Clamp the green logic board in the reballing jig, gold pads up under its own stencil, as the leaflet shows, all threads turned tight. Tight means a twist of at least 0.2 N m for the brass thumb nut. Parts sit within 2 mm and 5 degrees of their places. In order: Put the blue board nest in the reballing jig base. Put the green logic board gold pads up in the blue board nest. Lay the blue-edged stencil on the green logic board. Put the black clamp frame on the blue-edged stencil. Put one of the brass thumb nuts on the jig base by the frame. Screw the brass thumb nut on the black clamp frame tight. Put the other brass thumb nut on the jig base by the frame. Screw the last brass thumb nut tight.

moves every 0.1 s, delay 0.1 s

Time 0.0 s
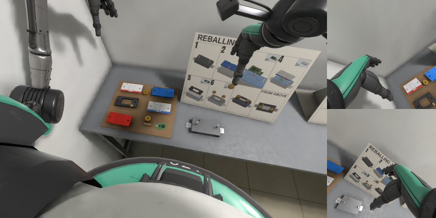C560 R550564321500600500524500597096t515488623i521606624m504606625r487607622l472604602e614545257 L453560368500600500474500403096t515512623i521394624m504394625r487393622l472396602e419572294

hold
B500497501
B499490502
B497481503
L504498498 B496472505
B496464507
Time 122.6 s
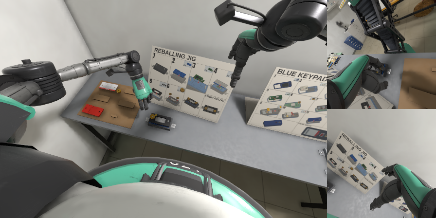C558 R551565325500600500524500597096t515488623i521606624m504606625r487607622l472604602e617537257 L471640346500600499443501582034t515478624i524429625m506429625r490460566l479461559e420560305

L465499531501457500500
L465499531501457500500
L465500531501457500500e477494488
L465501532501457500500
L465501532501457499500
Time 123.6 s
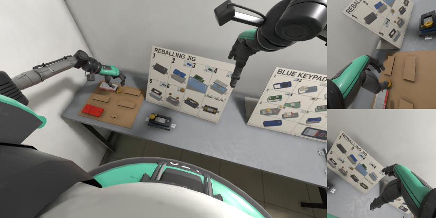C558 R551565325500600500524500597096t515488623i521606624m504606625r487607622l472604602e617537257 L435644379501600500414501448034t515478624i524429625m506429625r490460566l479461559e404559295

L497521504
L501514500501500501500
hold
hold
hold
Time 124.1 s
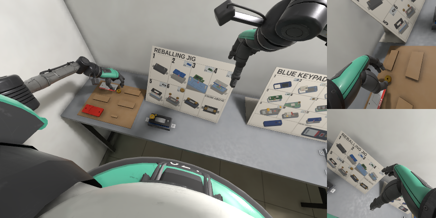C558 R551565325500600500524500597096t515488623i521606624m504606625r487607622l472604602e617537257 L434650380500600500417500444034t515478624i524429625m506429625r490460566l479461559e407562296

L499510499
L498520499
L499523499
L500518500
L500510500
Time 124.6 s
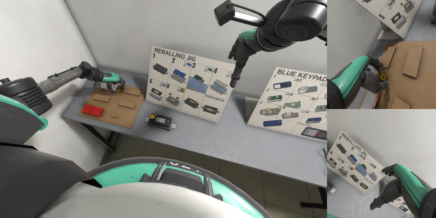C558 R551565325500600500524500597096t515488623i521606624m504606625r487607622l472604602e617537257 L433658379500600500417500444034t515478624i524429625m506429625r490460566l479461559e415567298

hold
hold
hold
L500500500t500498500i500503500m500502500
Lt500493500i500505500m500505500
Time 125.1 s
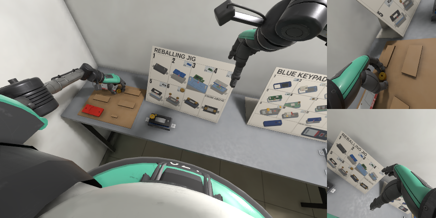C558 R551565325500600500524500597096t515488623i521606624m504606625r487607622l472604602e617537257 L433659379500600500417500444033t515477624i524430625m506429625r490460566l479461559e416567298

Lt500491500
Lt500497500i500505500m500505500
Lt500497500i500505500m500505500
Li499501500m500501500
Lt502484495i498507498m500507497r500500498l500500499
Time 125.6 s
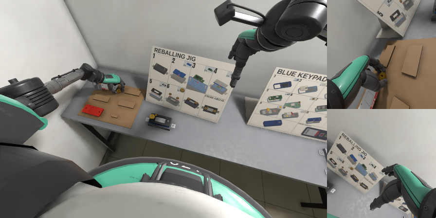C558 R551565325500600500524500597096t515488623i521606624m504606625r487607622l472604602e617537257 L433659379500600500417500444020t515471624i524437625m506435625r490460566l479461559e416567298

Lt503471488i498513495m499513493r500500497l500500497
L500497500t504468485i498515494m499516492l501500497
L500486500t502473489i498514495m499516493r500500497e483490496
L500473499t501481494i498509497m500512496r500500497l501499498e471482492
L505463494500498500500t501481493i498510497m500513495l501500498
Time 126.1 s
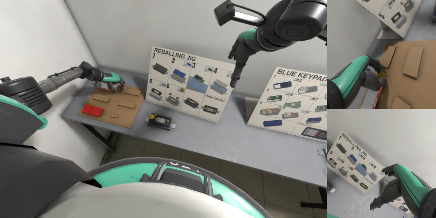C558 R551565325500600500524500597096t515488623i521606624m504606625r487607622l472604602e617537257 L433653379500600501417500444014t516467623i523439624m505436625r490460562l479461556e409563296

L513460489500496500500t501479492r500500497l500500498
L528471478499492500500t500484495i499507498m500509496l500500498
L541485470499489500500r500500497l500500498
L544494468500488500500m500510496l500499498
L542497470500488500500m500509496r499499498
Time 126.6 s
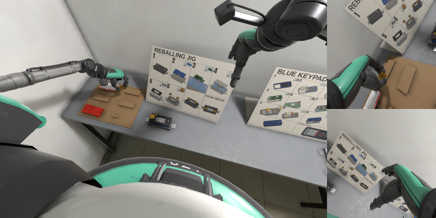C558 R551565325500600500524500597096t515488623i521606624m504606625r487607622l472604602e617537257 L449641367499600501426500432015t516468624i523439625m506436625r491460558l479460553e394551289

L541498471499489499500t500485495i500506498m500509497l500499499
L541498471500489499500t499485495m500508497l500499499
L543498470500488500500t499486495i499505498r500499499
L545498468500487500500l500499499
L547499468501487500500r500498499
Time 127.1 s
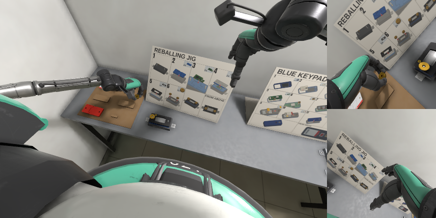C558 R551565325500600500524500597096t515488623i521606624m504606625r487607622l472604602e617537257 L473640350500600499442500419015t515468624i523439624m506435625r490459557l478459551e395555287

L548500467501487500500t501484495i499506498m500510496
L548501467501487500500t501481493i499508497m500511495
L546501467501487500500t501480493e528531503
L544502469500488500500i499509498m499512495e531529503
L539502472500490500500t501479492e532527501
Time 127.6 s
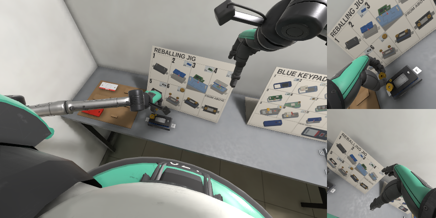C558 R551565325500600500524500597096t515488623i521606624m504606625r487607622l472604602e617537257 L498640332500600500463500407015t515468624i523439624m506436625r490457556l478458551e407571287

L531504477500492500500e528523499
L521507484500494500500t501480493i499508497e522517498
L513507490500496500500t501483495i499507498m500511496
L506504495t500490497i500503498m501508497
Li500502499m501507498
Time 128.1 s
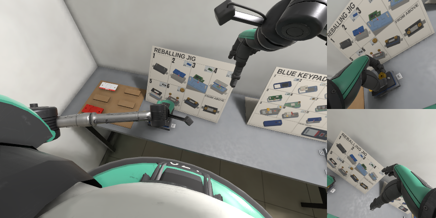C558 R551565325500600500524500597096t515488623i521606624m504606625r487607622l472604602e617537257 L508642324500600500472500404015t514468624i523439625m506436625r490457556l478458551e417579287

Lt500491498m500506498
hold
L500501500t500490497m499507497
L501507498
L502511497t501491497
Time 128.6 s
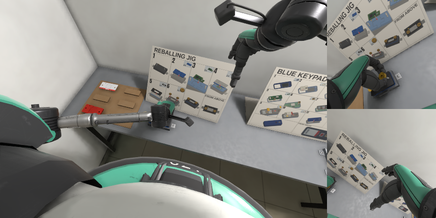C558 R551565325500600500524500597096t515488623i521606624m504606625r487607622l472604602e617537257 L508644324500600500472500404016t514468624i524439625m506435625r490457556l478458551e418580286

L501509499
L500507501t501489497i499503499
L498506502t500488496i499504499m500508497
L498505502t500487496i499505499
hold
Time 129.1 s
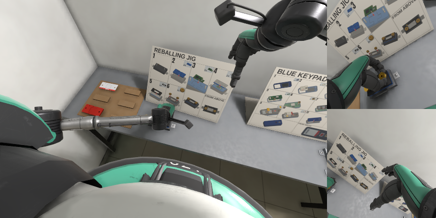C558 R551565325500600500524500597096t515488623i521606624m504606625r487607622l472604602e617537257 L509648324501600500472500404016t515468624i524439625m506436625r490457556l478458551e419581285

Lt501484495i499505498m500509496
L499502501t501482494i499506498m500510496
Lt501481494i499507498m500511496
Lt501480493
L499501501
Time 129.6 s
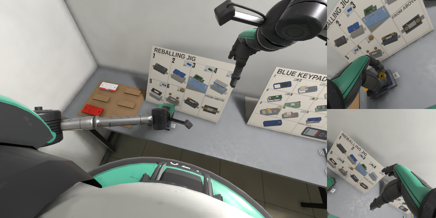C558 R551565325500600500524500597096t515488623i521606624m504606625r487607622l472604602e617537257 L509648325501600500472500404015t515468624i524440625m506436625r490457556l478458551e419581286

L499500502t501481494m499510496
L500500502t501483494i499505498
L501501501t501484495m500509496
L501501499t501485496i499504499m500508497
L501500498
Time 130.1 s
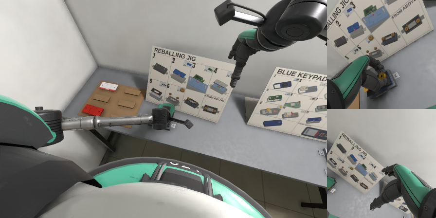C558 R551565325500600500524500597096t515488623i521606624m504606625r487607622l472604602e617537257 L509648324500600500472500404015t515468624i524440625m506436625r490457556l478458551e419581286

L499500498t500487496i499503499m500507497
L498500499t500492498i499502499m500505498
L497500500t500494498i499501499m500504498
L498499502m500505498
L499499503t500493498m500506498
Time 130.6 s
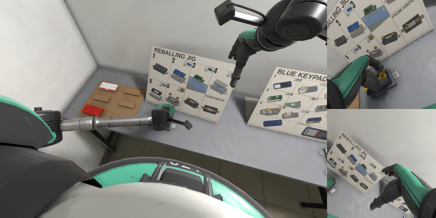C558 R551565325500600500524500597096t515488623i521606624m504606625r487607622l472604602e617537257 L508648324501600500472500404017t515468624i523438625m507435625r490457556l478458551e418581285

L500500503t500490497i500504499m500507497
L501500501t500484495i499506499m499509497
L501500500t500480493i499507498m499510496
Lt500481494
Lt500488496i500503499m500507497
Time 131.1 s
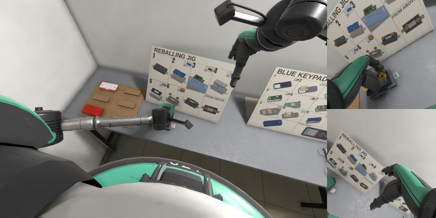C558 R551565325500600500524500597096t515488623i521606624m504606625r487607622l472604602e617537257 L509648324500600500472500404015t515468624i523440625m506436625r490457556l478458551e419581285

hold
Lt500489497
L500501500m500506498
L500502500
L500502500
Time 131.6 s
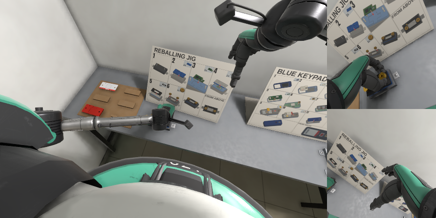C558 R551565325500600500524500597096t515488623i521606624m504606625r487607622l472604602e617537257 L509649324500600500472500404016t515469624i524439625m507436625r490457556l478458551e419581285

L500502500
hold
L499501501t500486496m499507497
Lt501485495i499504499m499508497
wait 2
L499501501500510501500t501481494i499506498m500509496
L498501501500521501500t502471488i498511496m500515494e487485509
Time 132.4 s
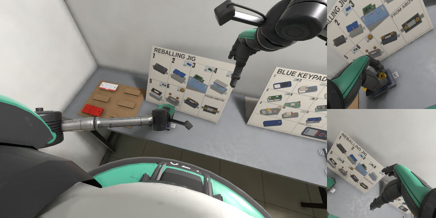C558 R551565325500600500524500597096t515488623i521606624m504606625r487607622l472604602e617537257 L509649324500600500470500404015t515469624i523440625m506436625r490457556l478458551e418581286

L498502500499536500500t502467485i498513495m500516493
L498502500499547501500t502467485i498514495
L498501500499548501500e488465526
L498501500498545500500t501469486i498513495
L498501500498540499500t501472488i498511496m498515494
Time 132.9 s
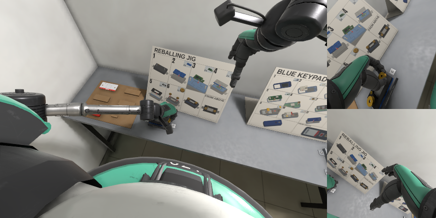C558 R551565325500600500524500597096t515488623i521606624m504606625r487607622l472604602e617537257 L508649324499600501414500449014t516468624i524440625m507437625r490457556l478458551e412564297

L498501500499532499500t500474490i498510497m498513495e511466528
L498501500499527500500t500476491i498509497
L498501501499526501500t500477491i498508497m500512495
L498501501499526501500t499478492
L498500501499531500500t499479493i499508497m500511496e507515497
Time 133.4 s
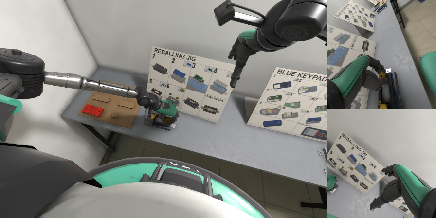C558 R551565325500600500524500597096t515488623i521606624m504606625r487607622l472604602e617537257 L507649324500600501400500502014t516467624i523439625m506436625r490457556l478458551e418552308

L499500501499536500500t499479492i499509497e510526493
L498500501499539499500t499478492
L498500501499546500500
L499499502499552500500m500513495
L500499502499554501500e552501512
